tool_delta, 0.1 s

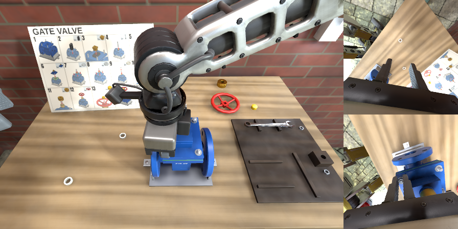R -13 315 179, 0 100 0, 9 0 100, 12. L -284 202 183, 0 100 0, -50 0 87, 43. Base. Head 0 49. Camera 476, 0 75 66, 100 0 0

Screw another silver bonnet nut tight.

R500499500500500479515 L500500500
